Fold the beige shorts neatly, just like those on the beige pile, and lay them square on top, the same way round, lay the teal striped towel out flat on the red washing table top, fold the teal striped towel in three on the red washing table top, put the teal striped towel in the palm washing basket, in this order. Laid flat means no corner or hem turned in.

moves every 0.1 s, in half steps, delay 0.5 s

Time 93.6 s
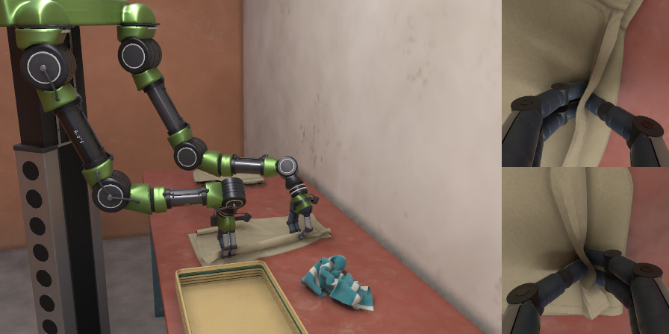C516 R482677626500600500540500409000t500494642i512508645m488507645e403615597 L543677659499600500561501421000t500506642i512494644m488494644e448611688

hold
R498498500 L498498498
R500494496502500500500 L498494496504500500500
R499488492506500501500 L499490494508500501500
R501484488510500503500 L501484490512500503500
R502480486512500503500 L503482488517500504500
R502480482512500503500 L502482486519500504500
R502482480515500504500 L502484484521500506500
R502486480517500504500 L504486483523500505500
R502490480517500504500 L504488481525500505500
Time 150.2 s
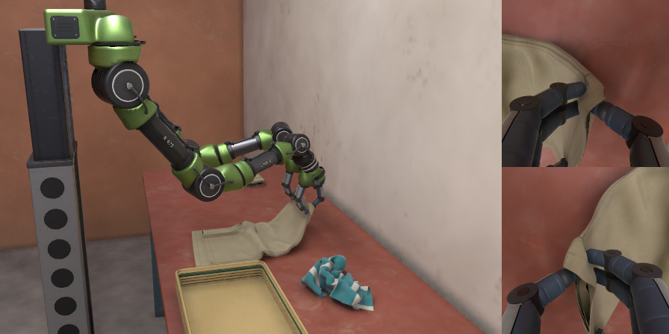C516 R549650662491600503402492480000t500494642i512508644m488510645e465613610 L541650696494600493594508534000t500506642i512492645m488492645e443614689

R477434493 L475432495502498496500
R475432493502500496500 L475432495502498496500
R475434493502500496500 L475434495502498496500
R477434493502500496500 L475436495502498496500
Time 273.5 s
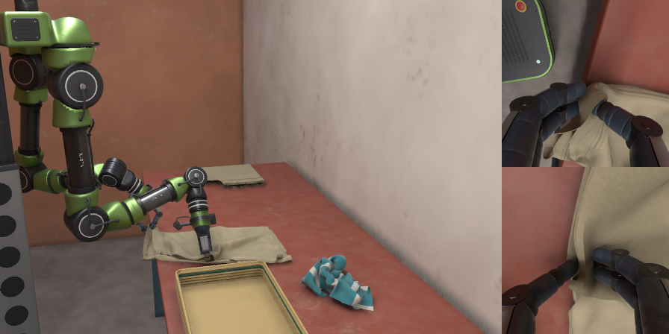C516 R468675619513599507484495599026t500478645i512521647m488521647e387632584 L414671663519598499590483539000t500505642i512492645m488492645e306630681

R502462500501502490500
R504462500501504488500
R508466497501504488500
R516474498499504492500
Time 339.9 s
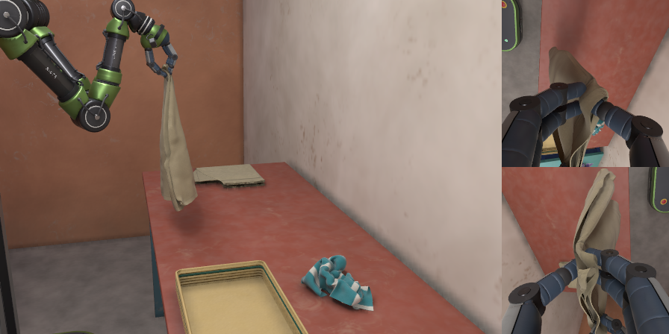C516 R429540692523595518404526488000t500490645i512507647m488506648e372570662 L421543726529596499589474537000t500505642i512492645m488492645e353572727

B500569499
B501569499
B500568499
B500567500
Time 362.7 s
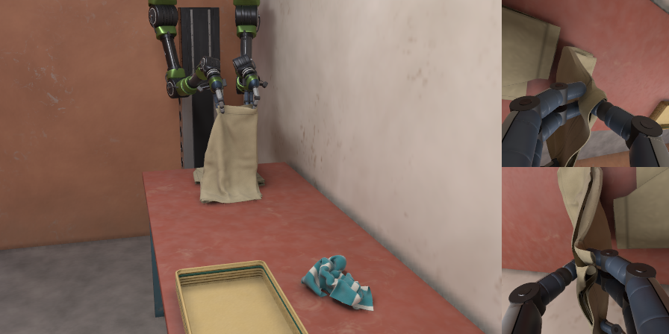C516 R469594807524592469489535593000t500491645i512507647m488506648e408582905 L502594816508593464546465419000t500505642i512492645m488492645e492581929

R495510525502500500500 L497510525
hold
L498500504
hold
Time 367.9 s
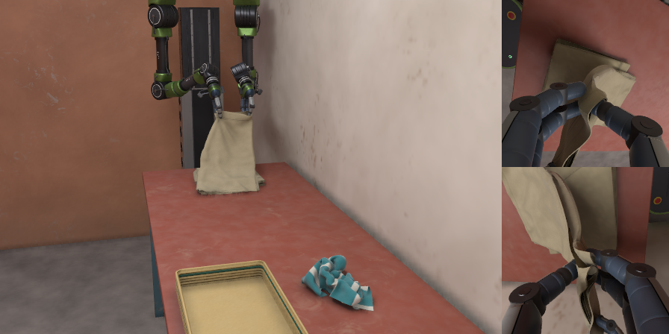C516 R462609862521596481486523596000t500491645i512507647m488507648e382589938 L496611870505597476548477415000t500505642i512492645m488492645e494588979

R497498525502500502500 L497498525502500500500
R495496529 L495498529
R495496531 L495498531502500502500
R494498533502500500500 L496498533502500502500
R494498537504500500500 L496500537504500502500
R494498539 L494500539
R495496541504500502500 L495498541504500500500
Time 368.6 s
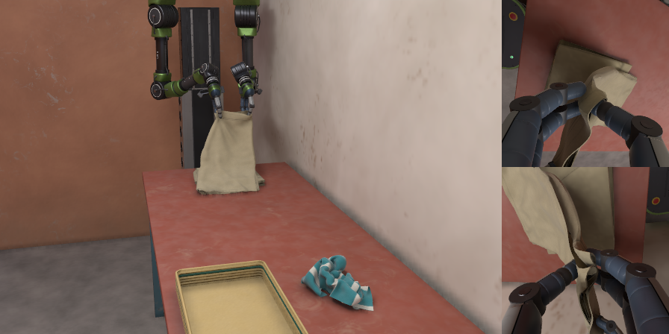C516 R462609864521596481486522596000t500491645i512507647m488506648e381589938 L496610872505597477548477415000t500505642i512492645m488492645e494588981

R495498543 L495498543504500500500
R493498543504500502500 L495496543504500502500
R493496543 L495498545
R493496543504498502500 L493498543504500502500
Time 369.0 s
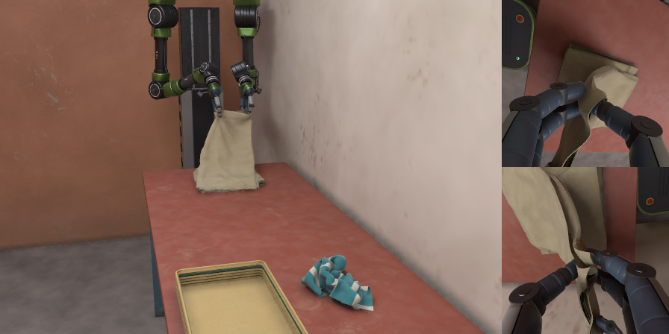C516 R461609871521596483485520597000t500491645i512507647m488507648e378588940 L495610879504598478548479415000t500505642i512492645m488492645e495587987

R493498543504498502500 L493498543
R493498543 L493498541504500500500
R493498541504500500500 L495498541504500502500
R494498539504500502500 L494498539504500502500
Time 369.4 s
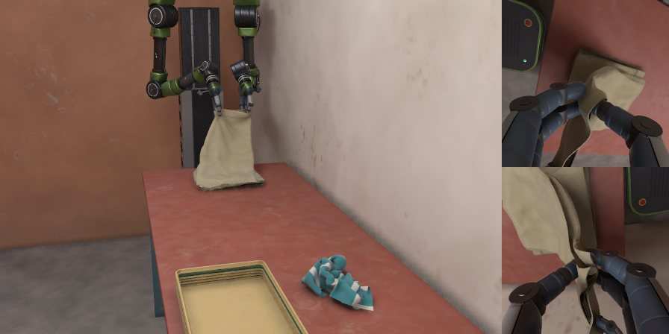C516 R460609878520597485485518597000t500491645i512507647m488507648e374588941 L494610886503598481548481414000t500505642i512492645m488492645e497585993

R494496535506500501500 L494496537504500502500
R496496533 L496498533
R495496529 L497498528504500500500
R495498525502500500500 L497500525
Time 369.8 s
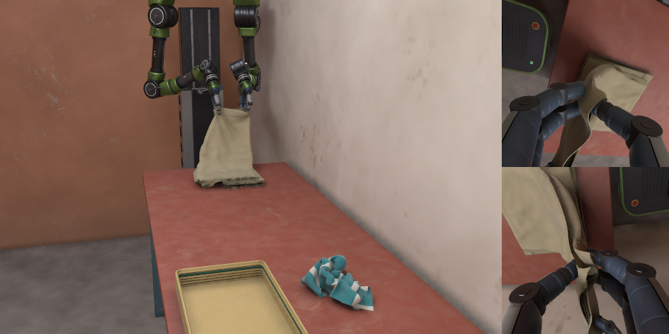C516 R459609886519597487484516597000t500491645i512507647m488507648e371587941 L493610894503598483548484414000t500505642i512492645m488492645e499583999

R494498521 L496498521
R498498514502500500500 L498498514
R499498508
hold
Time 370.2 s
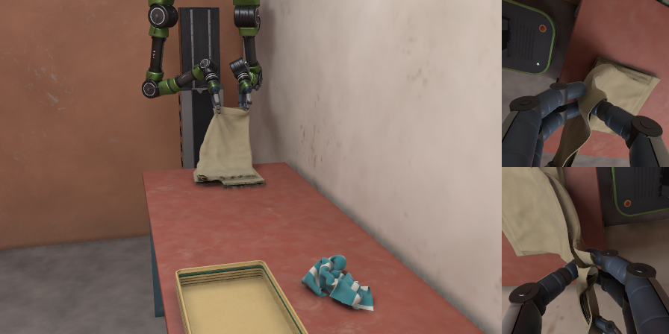C516 R458609891519598489484514598000t500491645i512507647m488507648e369587941 L493610899502599485548485413000t500505642i512492645m488492645e500582999

hold
hold
hold
L498500500
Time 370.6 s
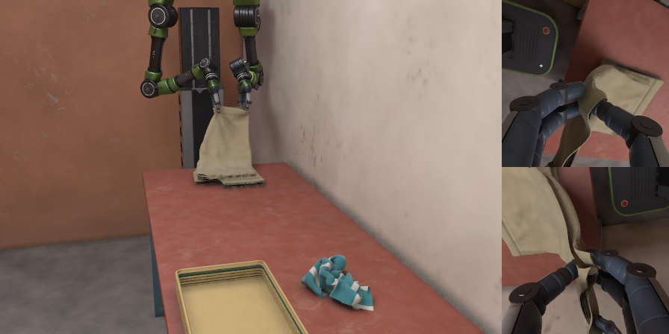C516 R458609894519598490484513598000t500491645i512507647m488507648e367587940 L492610902502599486548486413000t500505642i512492645m488492645e502580999

L498500498
hold
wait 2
B501500500
B509499500
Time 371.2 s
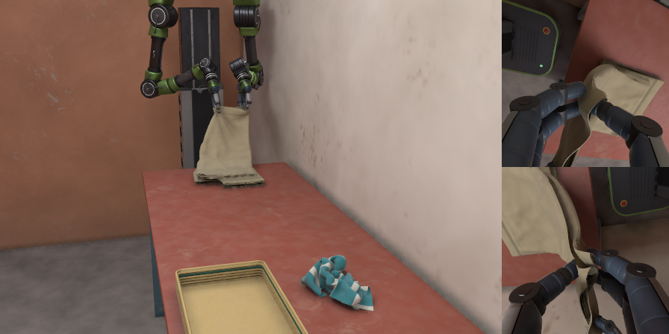C516 R458609895519598490484513598000t500491645i512507647m488506648e367587940 L492610902502599486548486413000t500505642i512492645m488492645e502580999

B522496500
B536494500
L500504486502500502500 B544493500
B545493500
B540494501
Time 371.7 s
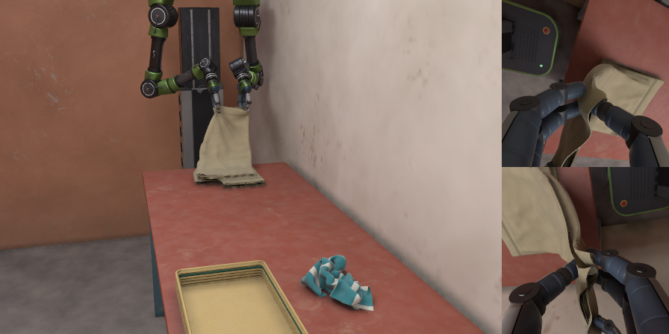C516 R458608894519598490484513598000t500491645i512507647m488506648e368587939 L492610902502599486548486413000t500505642i512492645m488492645e503580999

B528495501
B512498500
hold
hold
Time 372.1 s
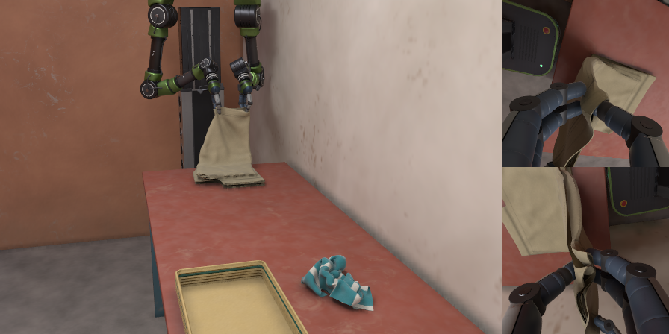C516 R460608882519598490484513598000t500491645i512507647m488506648e370587926 L494610889502599485548486413000t500505642i512492645m488492645e504580991

hold
hold
hold
hold
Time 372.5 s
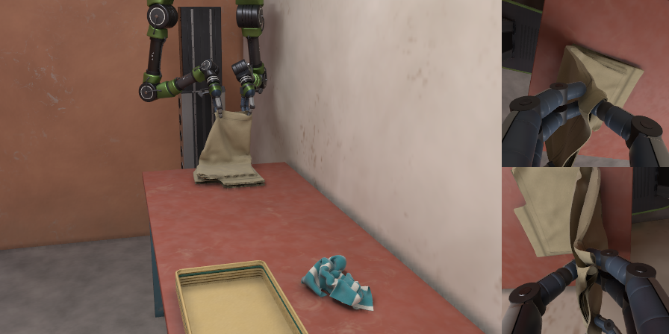C516 R462609866519598491484512598000t500491645i512507647m488506648e371587913 L496610873501599487548488413000t500505642i512492645m488492645e506580980

hold
hold
hold
hold
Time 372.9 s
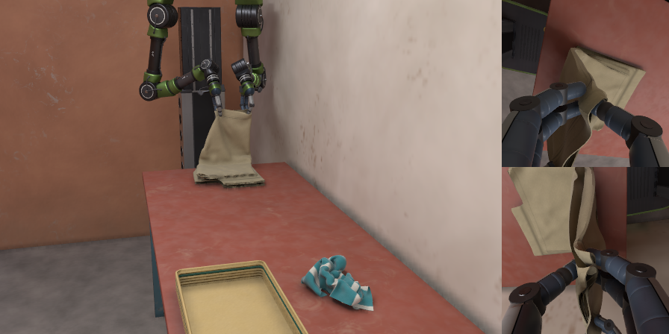C516 R462608870519598490484513598000t500491645i512507647m488506648e371587914 L496610877502599486548487413000t500505642i512492645m488492645e506580980

hold
hold
hold
hold
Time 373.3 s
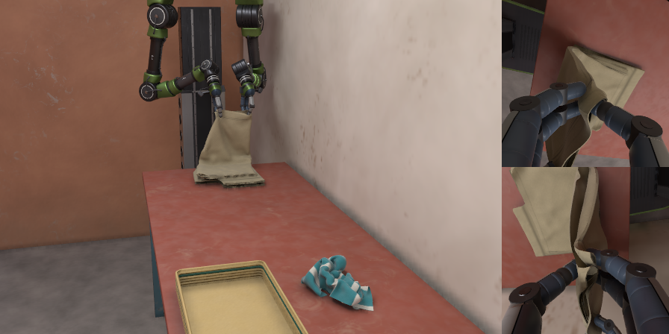C516 R462609868519598490484513598000t500491645i512507647m488506648e371587914 L496610876502599486548487413000t500505642i512492645m488492645e506580980

hold
R501500492502500500500 L501502494502500500500
R502504482504500502500 L504504483504500502500
R505508471506500501500 L505506471506500501500
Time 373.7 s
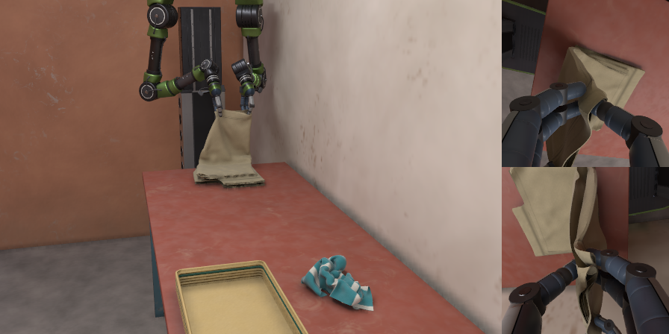C516 R462609868519598490484513598000t500491645i512507647m488506648e371587914 L496610876502599486548487413000t500505642i512492645m488492645e506580980

R506510465506498501500 L506508465508500501500
R507512459508498501500 L508512461508500501500
R509514455508498503500 L509514457508500503500
R509516453510498503500 L509516455510500503500
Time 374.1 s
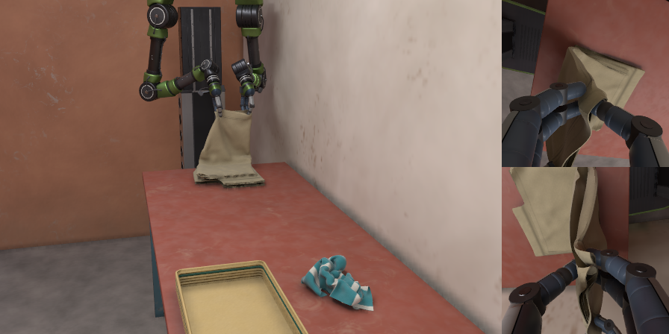C516 R462609868519598491484512598000t500491645i512507647m488506648e372587914 L496610876502599486548487413000t500505642i512492645m488492645e506580979

R511518451510498503500 L511518452510500503500
R510520449510500503500 L511520451512500503500
R510524449510500503500 L512522450512500503500
R510526447510498503500 L512526448512500503500
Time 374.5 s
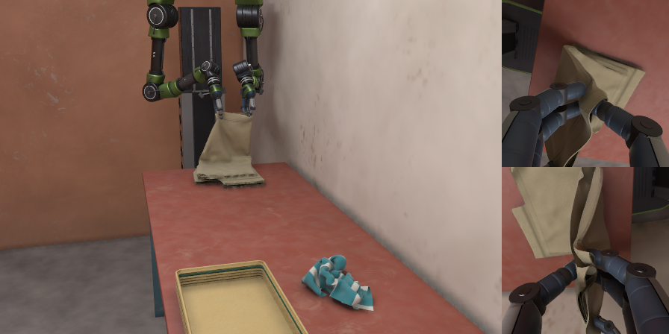C516 R463611862518598495483508598000t500491645i512507647m488507648e376588914 L497612870501600491548492413000t500505642i512492645m488492645e501584971

R510530447512498503500t500524487 L510528449512500503500
R510532447512498503500 L510532449512500503500
R510536449510498503500 L510534449510500503500
R512540448510498503500 L512538450510500503500
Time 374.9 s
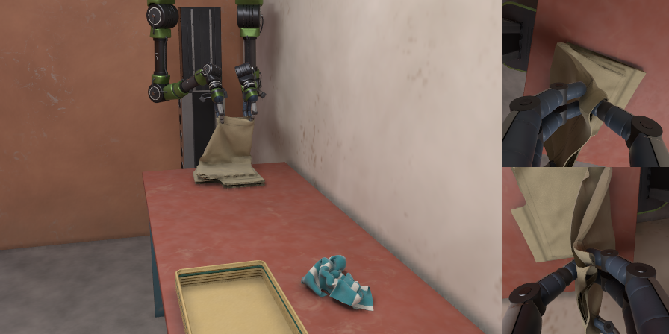C516 R466615852515599503482500598000t500491645i512507647m488507648e387589911 L499616860498600499548500412000t500505642i512492645m488492645e497588956

R510544449510498503500 L512542450510500503500
R511546451512498503500 L511544452512500503500
R511546452512498503500 L509546453512500503500
R511546454510498503500 L511544454510500503500
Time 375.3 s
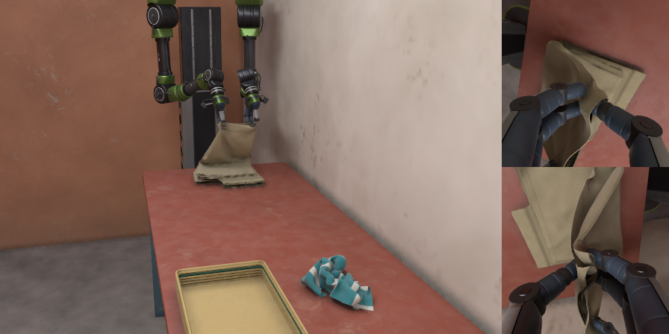C516 R468621842513598511480491598000t500491645i512507647m488507648e394589905 L501621850496600507548508413000t500505642i512492645m488492645e497589943

R509546455510500503500 L509544457510500503500
R507546459510500503500 L510544461510500503500
R508546461510498503500 L508544463510502503500
R508544465508498503500 L508542465508500501500
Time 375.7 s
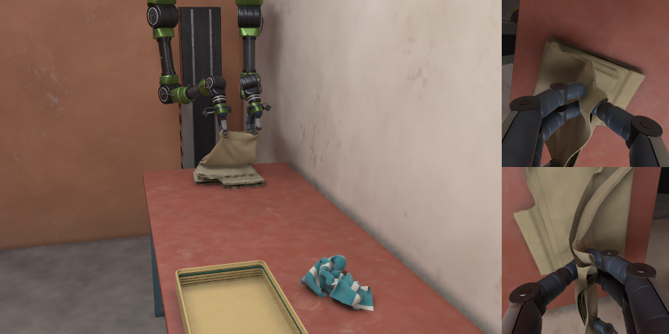C516 R470629833511598519479483596000t500492645i512507647m488507648e401588898 L504629842494599515548516414000t500505642i512492645m488492645e497589932

R506542467508498501500 L508542467508500501500
R507540471508500501500 L507540471508500501500
R505538473508500501500 L505536473508500503500
R505536475506500501500 L505534477506500501500
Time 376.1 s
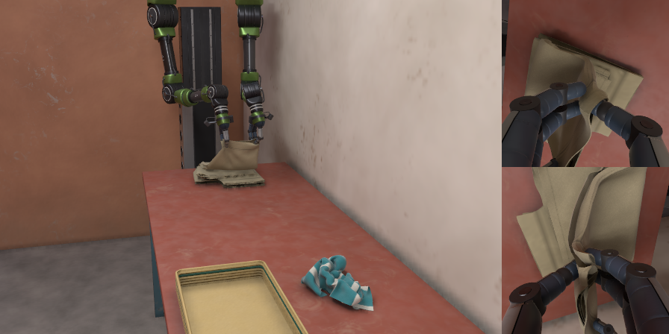C516 R472638825509596526479476595000t500492645i512507647m488507648e407586890 L506638834492597522547523415000t500505642i512492645m488492645e497587921

R504532479506498501500 L504530479506500501500
R504528483 L504528483504500502500
R502522486504500502500 L502522486504500502500
R501514492
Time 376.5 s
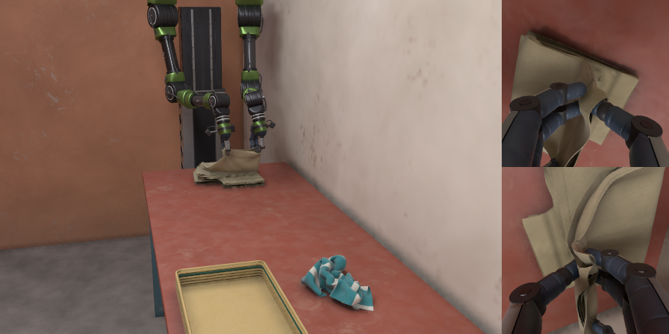C516 R473646819507594532478470593000t500492645i512507647m488507648e411584883 L507646828491596528547529416000t500505642i512492645m488492645e498584912

L500504498
L500500502
hold
hold
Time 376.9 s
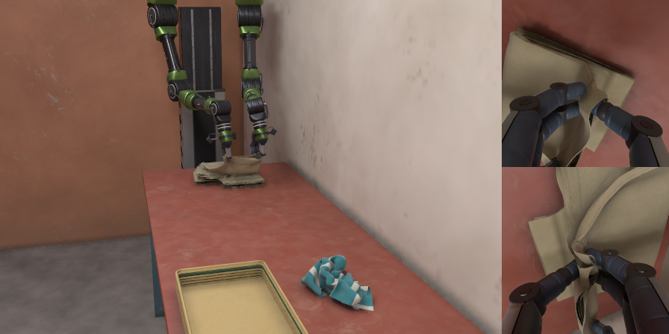C516 R474651815506593536478466591000t500492645i512507647m488507648e414582879 L508651824490594532546533418000t500505642i512492645m488492645e499583907

hold
hold
R500500498
hold
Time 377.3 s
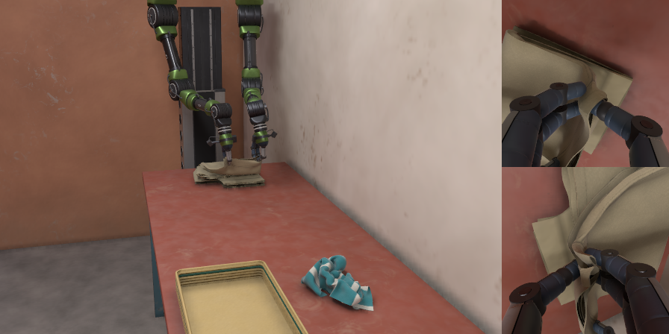C516 R475653814506593537478465591000t500492645i512507647m488507648e415581877 L508653823490594533546534418000t500505642i512492645m488492645e499582905

R500500500
hold
hold
hold
R498504500 L500502500
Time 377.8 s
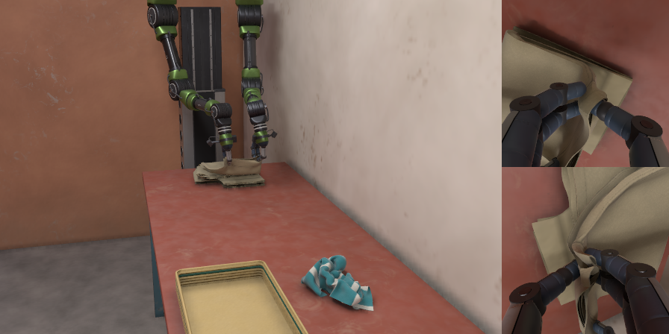C516 R475653814506593537478465591000t500492645i512507647m488507648e415580877 L508653823490594533546534418000t500505642i512492645m488492645e499582905

R500508498502498500500 L500508498502500500500
R500514496504498502500 L501514494504500502500
R501518494506498501500 L501516494504500502500
R501522492506500501500 L501520492506500501500
R503522492506500501500 L501522492506500501500
R501524492506500501500 L503524492506500501500
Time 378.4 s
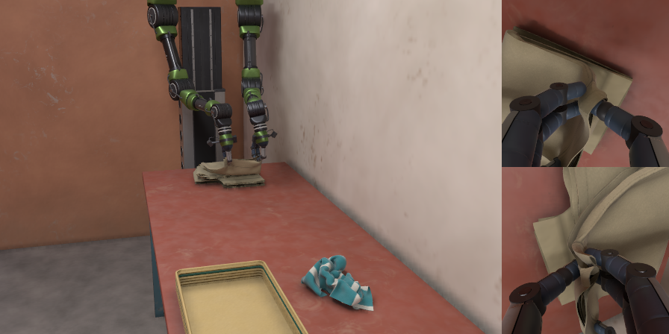C516 R475654814506593537478465591000t500492645i512507647m488507648e415580877 L508653823490594533546534418000t500505642i512492645m488492645e499582905

R501524492506500501500 L503524492506500501500
R501526492506498501500 L503524492506500501500
R501524492506498501500 L501522492506500501500
R503522492 L501522494
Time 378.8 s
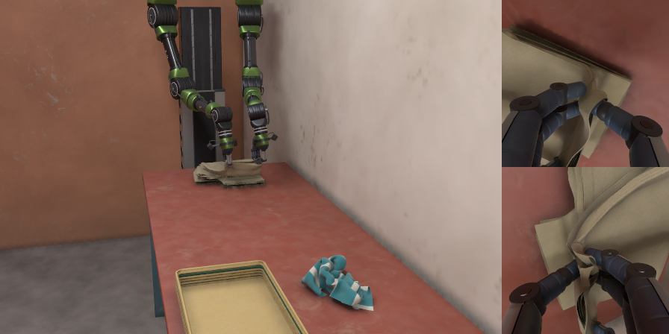C516 R475658812504591541478461589000t500492645i512507647m488507648e418577872 L508657821489593536546537419000t500505642i512492645m488492645e500579899

R501520492504500502500 L501520494504500502500
R500516496504500502500 L501516494504500502500
R500512496 L502512496
R498508500 L500508500
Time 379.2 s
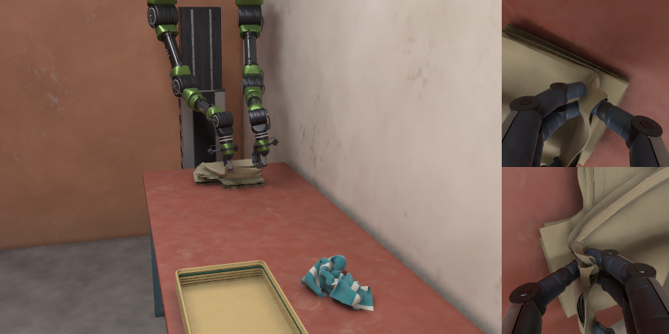C516 R475663810503590544477457588000t500492645i512507647m488507648e422573865 L509661819488591540545541421000t500505642i512492645m488492645e501575892

hold
hold
hold
R494498503
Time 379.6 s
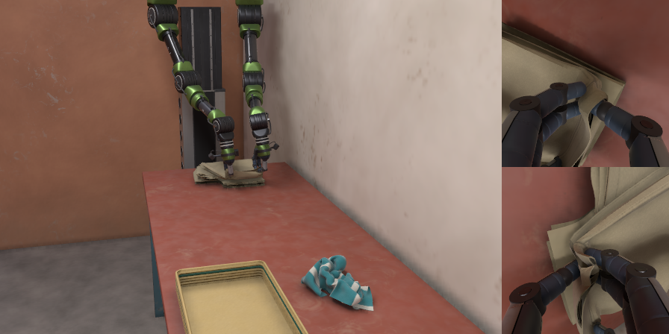C516 R476666809502588547478455586000t500492645i512507647m488507648e426568860 L509665818487589543545544422000t500505642i512492645m488492645e501572887

R490498501 L500500504
R488500499498500498500 L502500502498500498500
R488500499t500523488i500480490 L502500502
R490498499496500498500t500516492i500486493m500485492 L502500500496500498500t500491496i500509496m500509496
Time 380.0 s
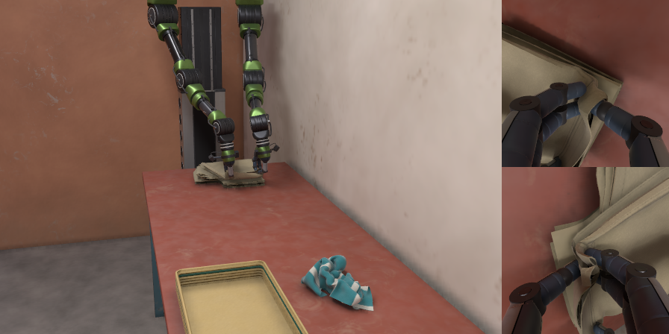C516 R476667808502588547478454586000t500492645i512507647m488507648e427566858 L510666817487589543545544422000t500505642i512492645m488492645e502571885

R494496497t500506497i500495497m500495496 L502498498496500498500t500503501i500499500m500499500
R497496494494500499500t500491500i500508499m500509498 L504498498494500499500t500512503i500492501m500492501
R499496494494502499500t500496501i500503499m500503498 L504496496494500499500t500512504i500492502
R499496494494502499500t500487501i500512499m500511499 L501496494494500499500t500517503i500488501m500487501
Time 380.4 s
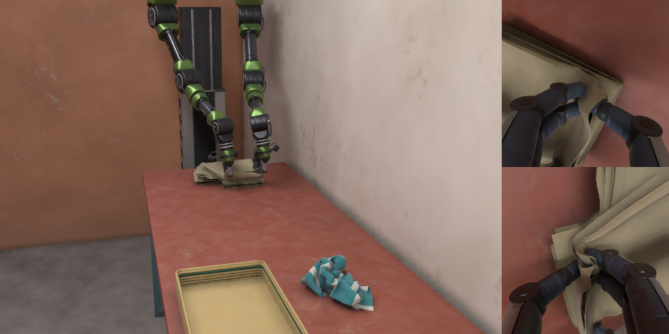C516 R475667808503588547477455586000t500492645i512507647m488507648e425568859 L510666817487590543545543422000t500505642i512492645m488492645e501571886

R499494494494502499500t500493501i500506500m500505500 L501496494494500499500t500512502i500494501m500494501
R499494494494500499500t500488500i500510500m500511500 L499496494t500514501i500492500m500492501
R501494494494500499500t500497499i500503500m500504500 L500496496496500498500t500507500i500496500m500496500
R501496494494500499500t500495499i500507500m500507500 L501496494494500499500t500503500i500494500m500495500
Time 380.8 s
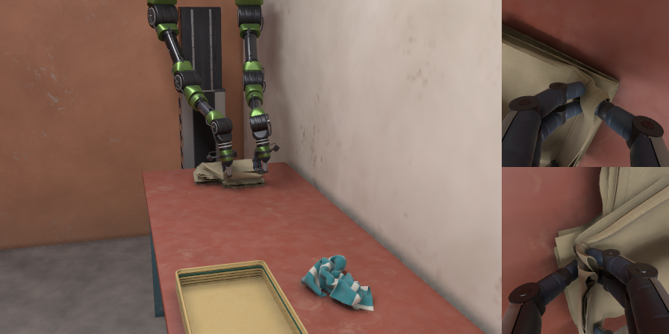C516 R474667807503589545477457587005t500488645i512510647m488511647e424569861 L510666817488591540545541421005t500511643i512489645m488489646e501572887

R501496494494502499500t500498500 L501496494494500499500t500500499i500495500m500495500
R501496492492502497500t500496500i500505500m500505500 L503496490490500497500
R503494488490502497500 L502494486488500497500t500499499m500498500
R502494486488502497500 L502494486485500496500
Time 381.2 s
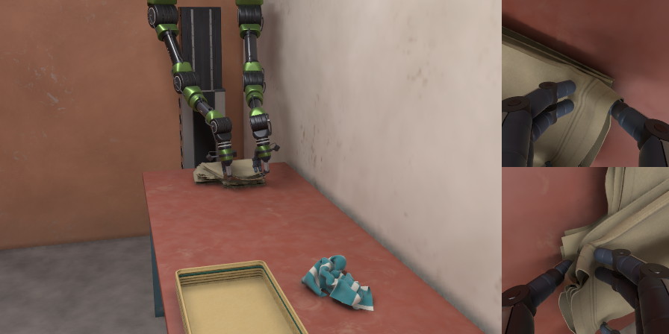C516 R474667805504591541478461589025t500477646i512519646m488519646e423570862 L510666815489592537545538419030t500527646i512480647m488479647e501572887

R504492483485502496500 L504494483485500496500
R504494483485502496500 L504496483485500496500
R504494483485502496500 L504494483486500498500t500500501
R504494483486502498500 L504494483485500496500
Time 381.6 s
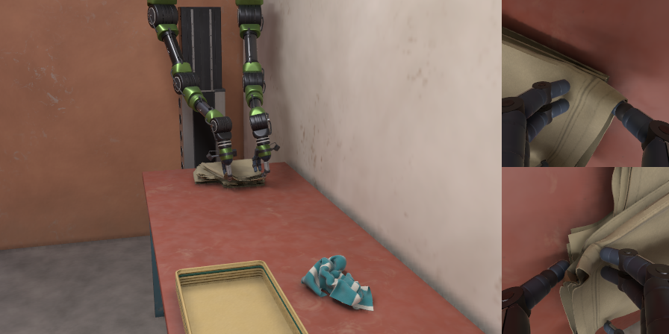C516 R475666804505592538478464591033t500475645i512524646m488524646e423571863 L511666813489594534546535418036t500528645i512475647m488475647e501573889

R504494483486502498500 L504494483485498496500
R504494483485502496500 L504496483485498496500
R502492484485502496500 L504494483486500498500
R502482486483502496500 L504484485483500496500
